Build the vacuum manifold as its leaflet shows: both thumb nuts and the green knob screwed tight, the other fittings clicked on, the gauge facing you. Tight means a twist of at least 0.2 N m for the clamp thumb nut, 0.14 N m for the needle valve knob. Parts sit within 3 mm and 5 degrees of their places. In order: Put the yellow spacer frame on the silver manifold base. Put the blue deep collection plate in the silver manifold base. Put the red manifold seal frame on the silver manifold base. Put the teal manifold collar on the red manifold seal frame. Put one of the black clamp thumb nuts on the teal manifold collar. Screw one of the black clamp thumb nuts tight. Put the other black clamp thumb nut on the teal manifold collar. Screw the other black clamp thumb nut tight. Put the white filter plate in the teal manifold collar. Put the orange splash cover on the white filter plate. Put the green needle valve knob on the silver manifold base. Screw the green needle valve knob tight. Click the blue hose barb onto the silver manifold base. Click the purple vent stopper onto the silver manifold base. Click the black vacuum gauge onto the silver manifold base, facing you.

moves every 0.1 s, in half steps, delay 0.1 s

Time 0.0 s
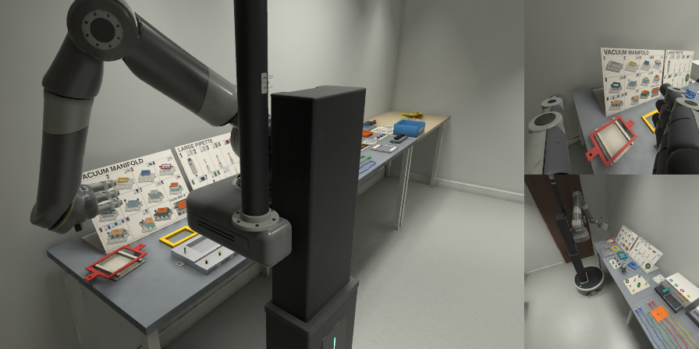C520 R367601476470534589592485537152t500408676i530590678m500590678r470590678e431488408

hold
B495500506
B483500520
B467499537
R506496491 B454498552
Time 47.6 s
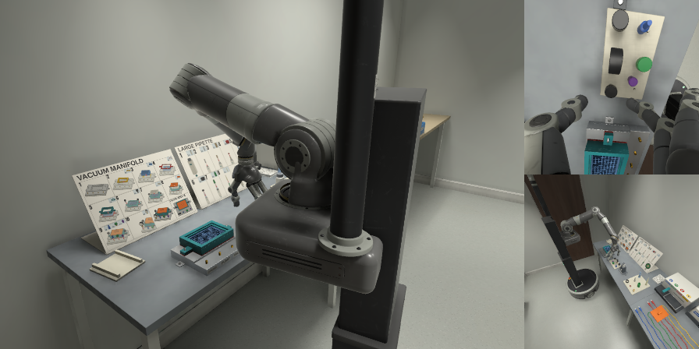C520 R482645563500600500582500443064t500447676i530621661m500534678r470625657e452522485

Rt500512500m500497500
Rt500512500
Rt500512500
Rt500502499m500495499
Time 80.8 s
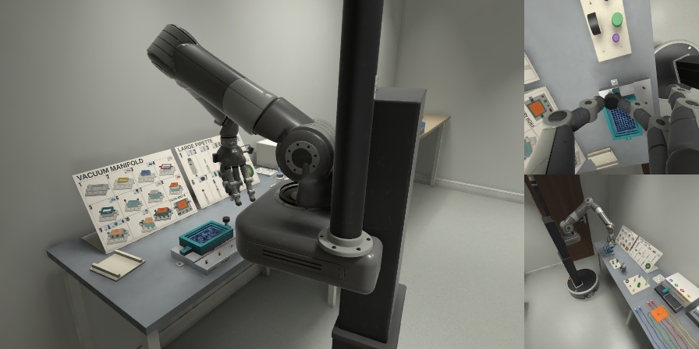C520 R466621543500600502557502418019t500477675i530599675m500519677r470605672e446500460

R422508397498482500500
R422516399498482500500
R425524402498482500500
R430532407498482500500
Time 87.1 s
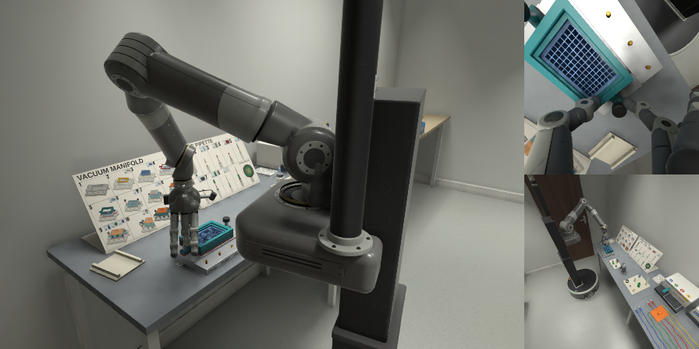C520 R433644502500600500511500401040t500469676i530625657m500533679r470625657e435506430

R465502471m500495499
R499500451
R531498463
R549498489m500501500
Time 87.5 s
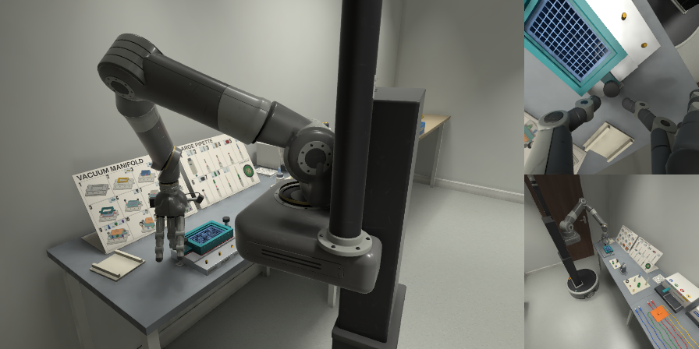C520 R425644495500600500511500401036t500469676i530625657m500528678r470625657e434506424

R558500507
R567502511t500504499e503496519
R541500528t500507498
R503500549t500504499
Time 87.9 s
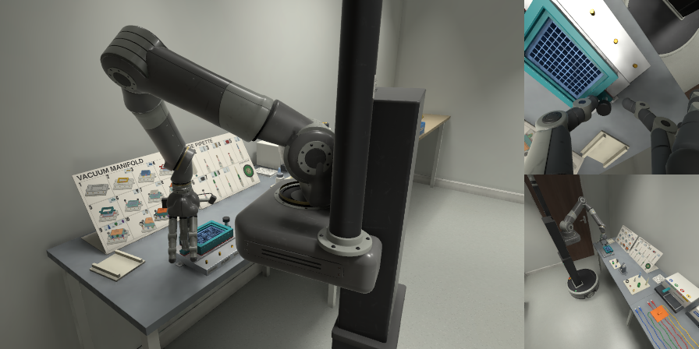C520 R437644495499600500511500401039t500466677i530625657m500529678r470625657e436503426

R470502537t500501500m500499500
R451500511
R442498493
R439500488
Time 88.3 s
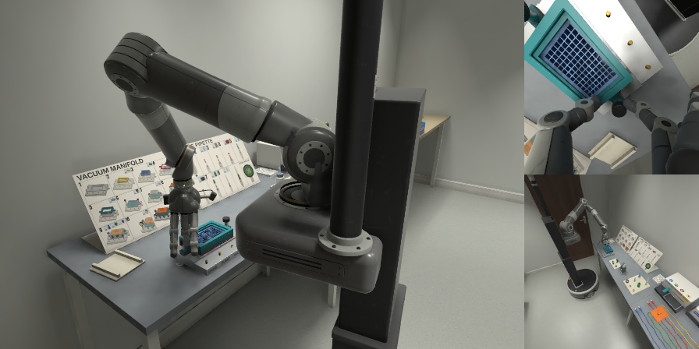C520 R433644502500600500511500401040t500470676i530625657m500533679r470625657e435506430

R465502469m500494499
R497500451m500498500
R530498463
R551500491m500501500
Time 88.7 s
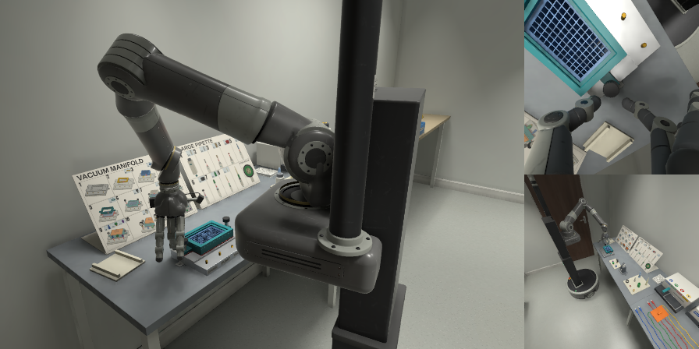C520 R425644495500600500511500401035t500469676i530625657m500528678r470625657e434506424

R560500507
R565502510t500504499
R540500526t500506499e497508526
R503500549
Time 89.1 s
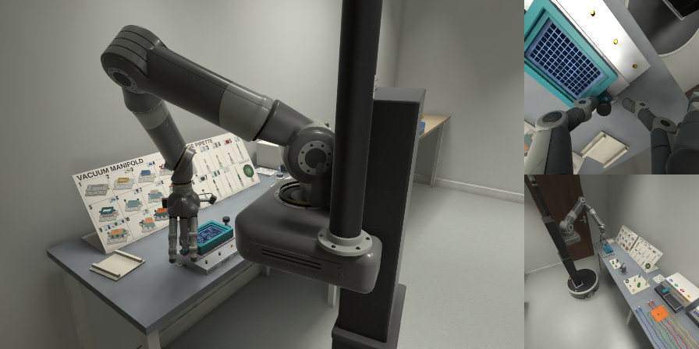C520 R437644495499600500511501401039t500467677i530625657m500529678r470625657e436503427

R470502537t500501500
R451500511
R442498493
R439498488m500495499
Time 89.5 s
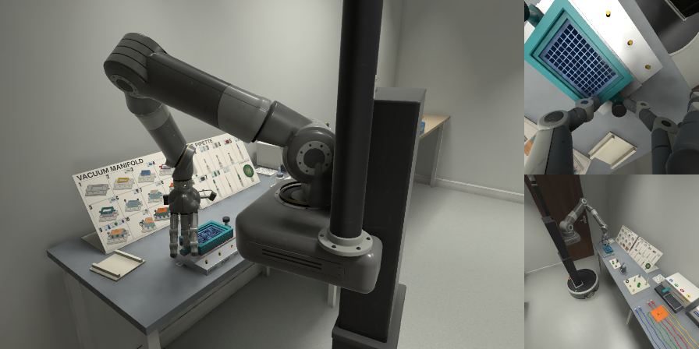C520 R433644502500600500511500401040t500470676i530625657m500533679r470625657e435507430

R465502469m500494499
R497500451m500498500
R530498463
R551500489
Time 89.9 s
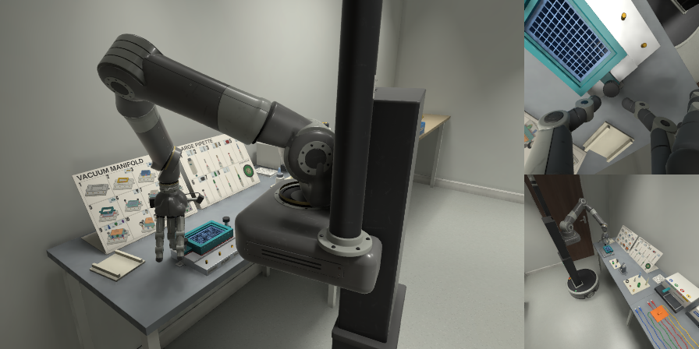C520 R425644495500600500511500401035t500470676i530625657m500528678r470625657e434506424

R560500507
R567502511t500504499
R540502526
R503500549
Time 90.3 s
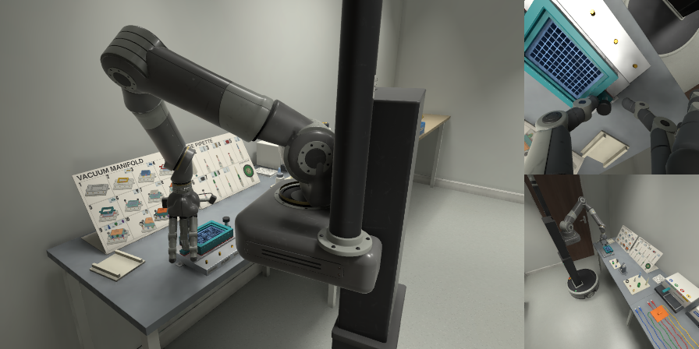C520 R437644495499600500511501401038t500467677i530625657m500528678r470625657e436503427

R470500539
R451500511e488520490
R443498491
R437500490m500495499
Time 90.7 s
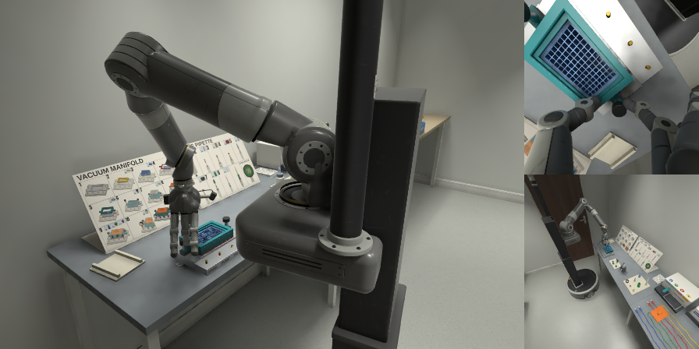C520 R433644502500600500511500401040t500469676i530625657m500533679r470625657e435506430

R468502488m500494498
R504500480m500498499
R530498483
R538500493m500501500
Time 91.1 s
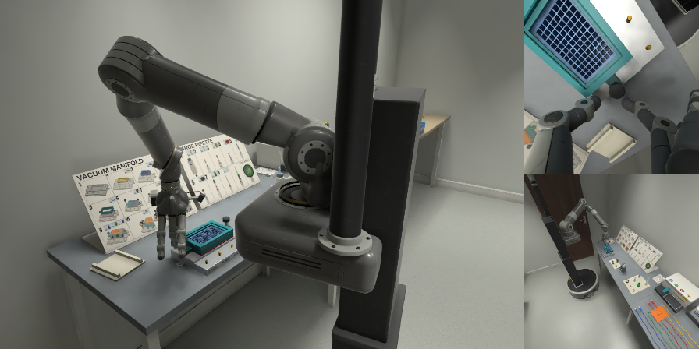C520 R426644499500600500511500401035t500469676i530625657m500528678r470625657e434507427

R526500501
R510500502
hold
hold
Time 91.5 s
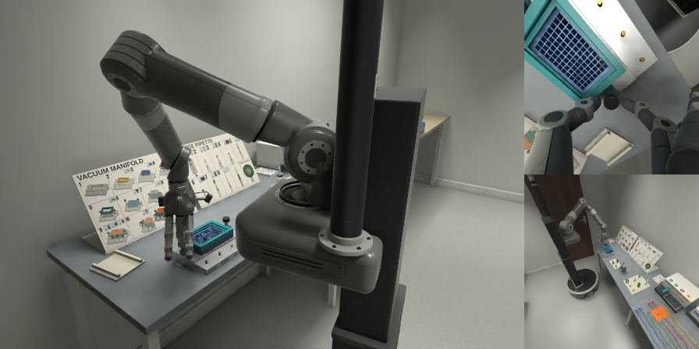C520 R431644498499600500511500401036t500469676i530625657m500528678r470625657e435505427

hold
R475500491500500498500
R456500483
R467500479
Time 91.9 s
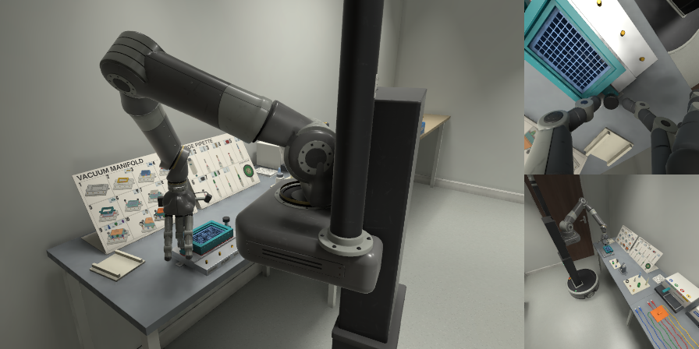C520 R430644497500600500511500401036t500469676i530625657m500528678r470625657e434506426

R496500481
R527500489
R547500499
R560500507
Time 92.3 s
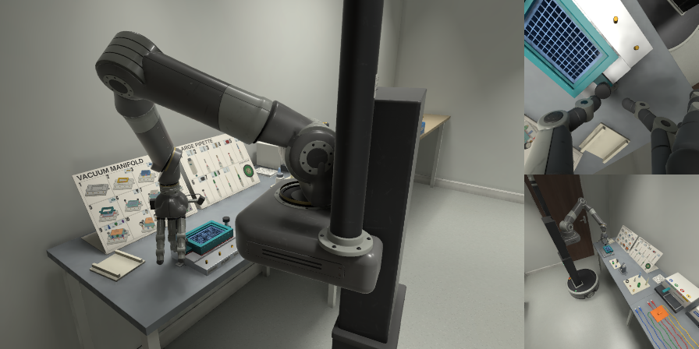C520 R427644493500600501511501401036t500469676i530625657m500528678r470625657e435506423

R566502509
R539500528t500507498
R503500549t500504499
R470502537t500501500
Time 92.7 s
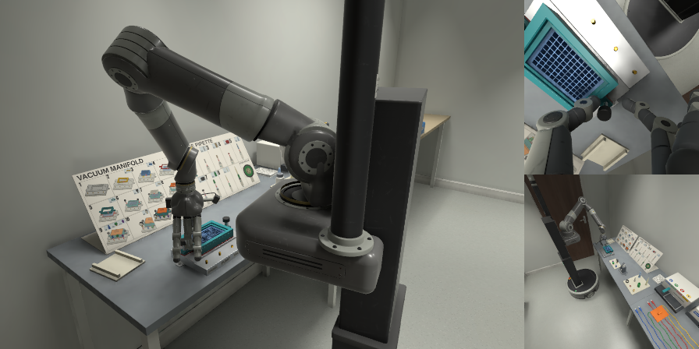C520 R438644497500600501511501401037t500469676i530625657m500528678r470625657e436504428

R451500509
R441498491
R439500488e492516476
R467502471500500500500m500495499
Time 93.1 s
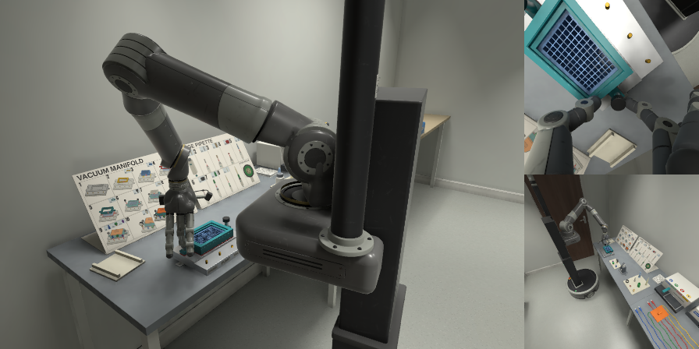C520 R429644501500600500511500401040t500470676i530625657m500533679r470625657e434507429

R499500451m500498500
R530496463
R549498489
R560502507
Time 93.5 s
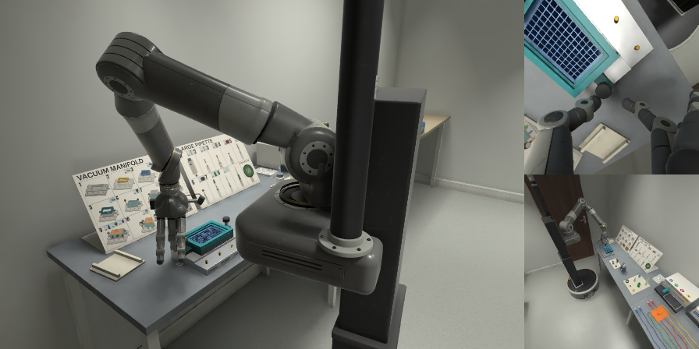C520 R427644493500600501511501401036t500469676i530625657m500528678r470625657e435506423

R567502511
R540500526t500506498
R503500549t500504499
R470502537t500501500
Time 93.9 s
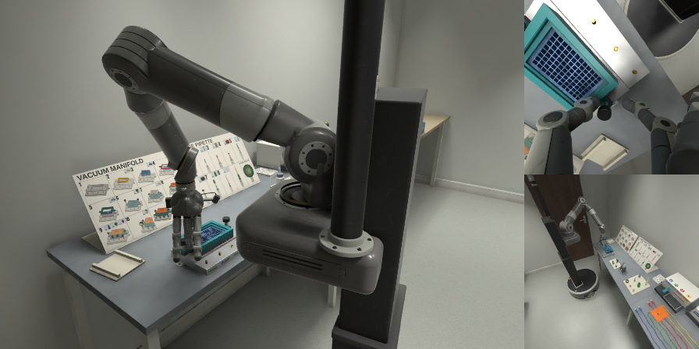C520 R438644497500600500511500401036t500468676i530625657m500528678r470625657e436504428

R451500511
R442498493
R439500488
R465502469m500495499
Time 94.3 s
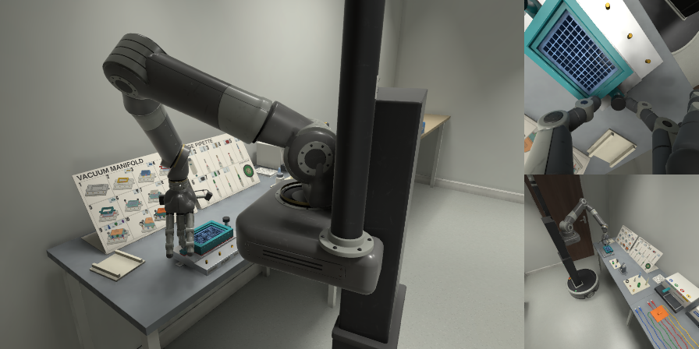C520 R429644501500600500511500401040t500469676i530625657m500533679r470625657e434507429

R499500451e504492460
R531498463
R551500489m500501500
R560500507m500501500
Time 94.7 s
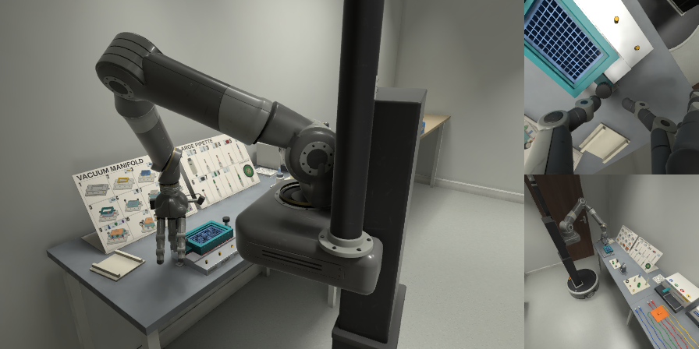C520 R427644493500600501511501401036t500469676i530625657m500528678r470625657e435506423

R565502510
R538500526t500506499
R501500547
R470502537t500501500m500499500
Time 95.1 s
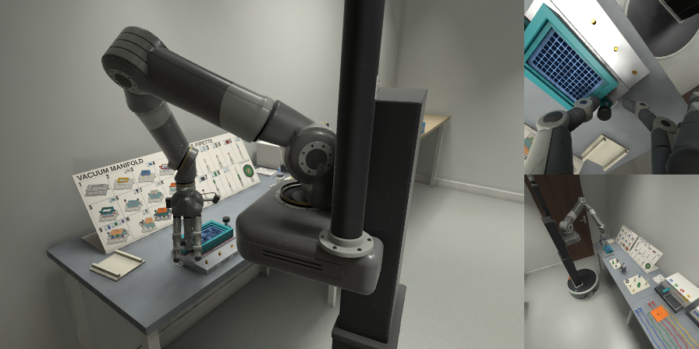C520 R438644497500600500511500401038t500468676i530625657m500529678r470625657e436504428

R451500511
R442498493
R439500488
R467502471m500495499
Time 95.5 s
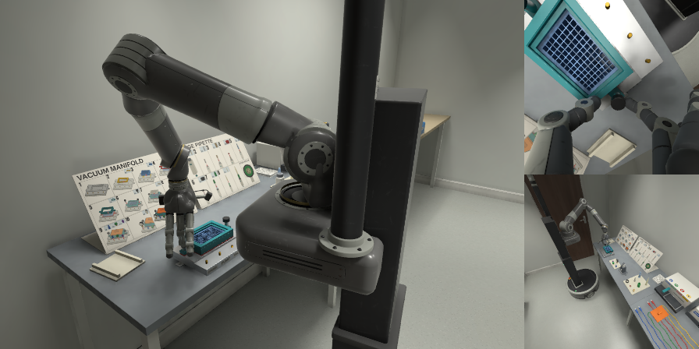C520 R429644501500600500511500401040t500469676i530625657m500532679r470625657e434507429

R499500451m500498500
R530498463m500499500
R551498489m500501500e505488497
R560500507
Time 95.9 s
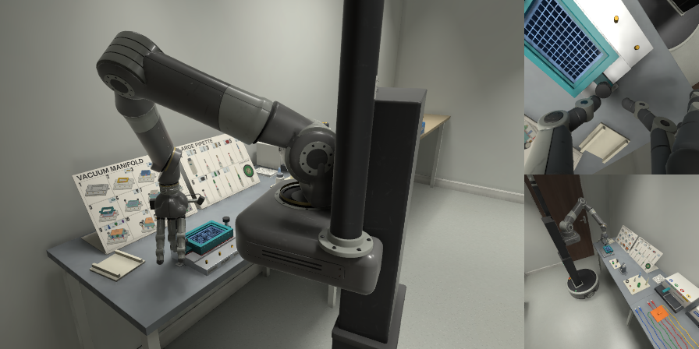C520 R427644493500600501511501401036t500469676i530625657m500528678r470625657e435505424

R565502510t500504499
R537500528t500507498
R503500549t500504499
R472502537t500501500
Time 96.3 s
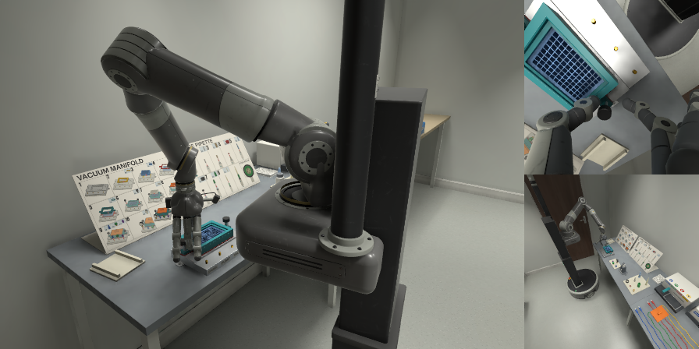C520 R438644497500600500511500401037t500468676i530625657m500529678r470625657e435504428

R451500509
R443498491
R439500488m500495499
R465502471
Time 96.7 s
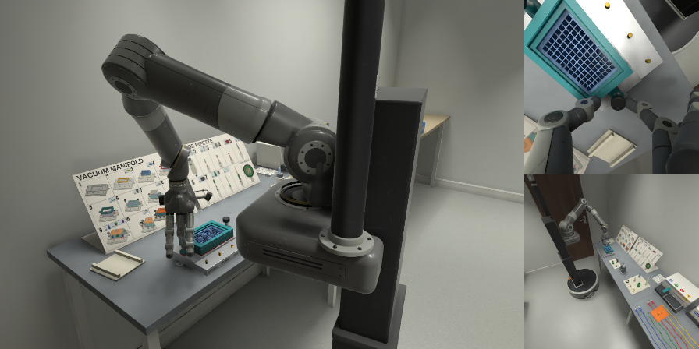C520 R429644501500600500511500401040t500469676i530625657m500533679r470625657e434507429

R499500451m500498500
R531498463
R551498489
R560500507
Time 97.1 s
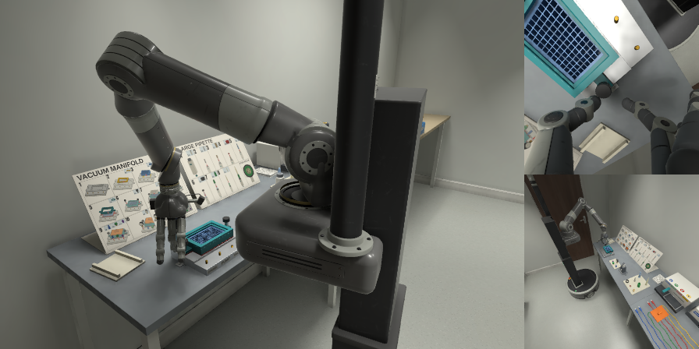C520 R427644493500600501511501401036t500469676i530625657m500528678r470625657e435506423

R570502509
R541500510t500507498e499504516
R499500518
R470502517t500501500
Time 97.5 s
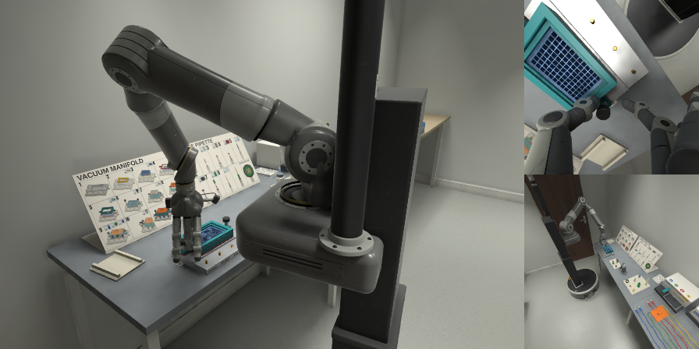C520 R438644495500600500511500401037t500468676i530625657m500528678r470625657e436504427

R462500507500494500500
R476498499500460500500
R492500500500426500500
R500500502500410500500
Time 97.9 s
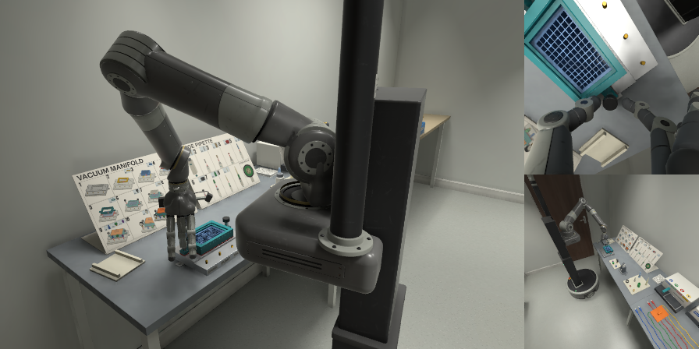C520 R432644497500600500524500403036t500469676i530625657m500528678r470625657e435506427

R502500502500408500500
R500500500500432500500e500500500
R498500500500470500500
hold
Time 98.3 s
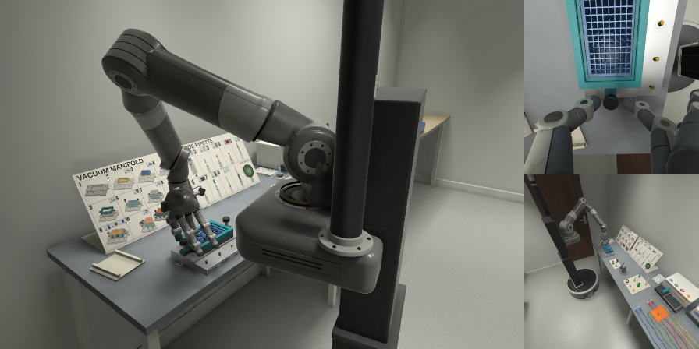C520 R432644498500600500576500435036t500469676i530625657m500528678r470625657e435505428

R502498500500500500500
hold
R500500500
Rt500502500m500499500
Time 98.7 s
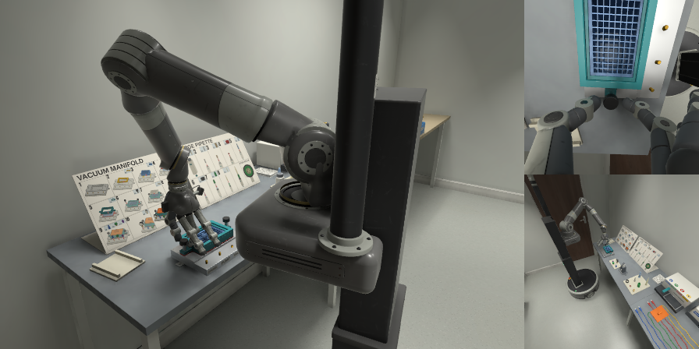C520 R432644498500600500578500438036t500469676i530625657m500528678r470625657e435505428

Rt500510500m500490500
R502500500500500502500t500505499i500499501m500492498r500499501
R504498501t500517494i500494505m500475490r500494505
Rt500502499i500499500m500497499r500500501
Rt500516494i500497502m500480492r500497502
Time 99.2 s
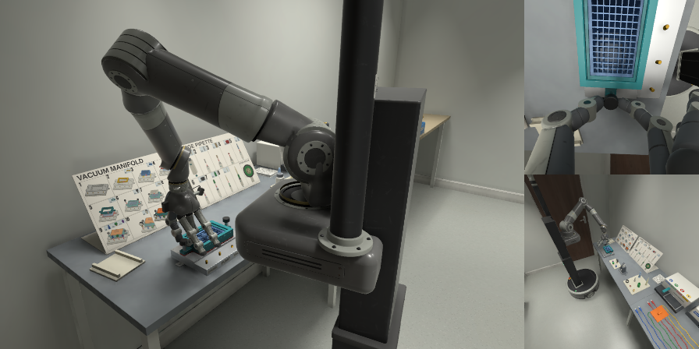C520 R432644498500600500578500438022t500475676i530623658m500520677r470623658e435505428

R502498500t500528488i500494505m500461480r500493506
Rt500537481m500451469
Ri500492506r500492506
Ri500492506r500492506
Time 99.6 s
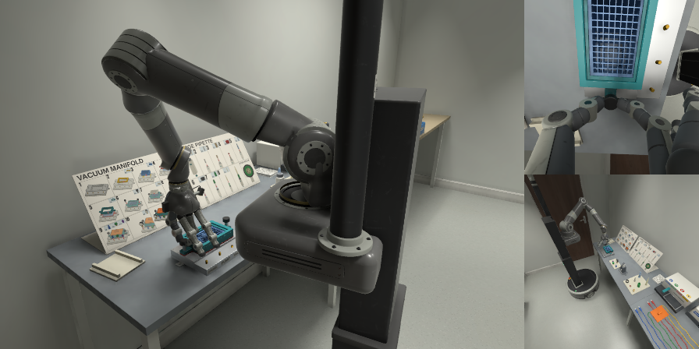C520 R432644498500600500578500438019t500476675i530617663m500518677r470617663e435505428

R502498500500526500500i500492505r500492505
R502498500500566500500t500535482i500492505r500492505
R502498500500590500500i500492505r500492505
R502498500502596500500i500492505r500492504
